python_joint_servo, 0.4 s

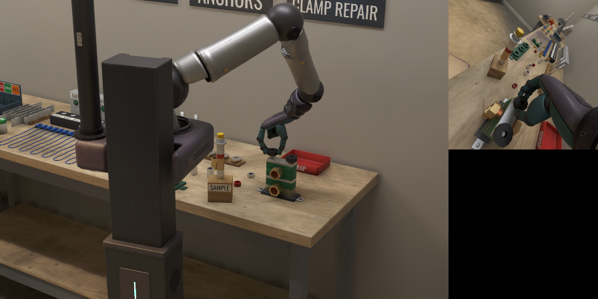R joints 52 65 31 82 5 56 -123, 494 -164 150, 0 0 -100, 7 100 0, 28, tips 15 24 124, 24 67 126, 6 67 125, -10 43 56, -22 42 51. Torso joints 844. Base. Camera -1503 -717 969, 88 31 -37, 34 -94 0
arm.servo_j([0.915, 1.136, 0.541, 1.428, 0.079, 0.982, -2.138])
arm.gripper.move(0.028)
arm.move_thumb(0.015, 0.024, 0.124)
arm.move_index(0.024, 0.067, 0.126)
arm.move_middle(0.006, 0.067, 0.125)
arm.move_ring(-0.010, 0.043, 0.056)
arm.move_little(-0.022, 0.042, 0.051)
torso.move(0.844)
base.move(0.000, 0.000, 0.000)

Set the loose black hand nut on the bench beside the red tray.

arm.servo_j([0.914, 1.108, 0.551, 1.428, 0.074, 1.018, -2.141])
arm.gripper.move(0.013)
arm.move_thumb(0.017, 0.034, 0.122)
arm.move_index(0.022, 0.059, 0.124)
arm.move_middle(0.006, 0.061, 0.123)
arm.move_little(-0.022, 0.042, 0.052)
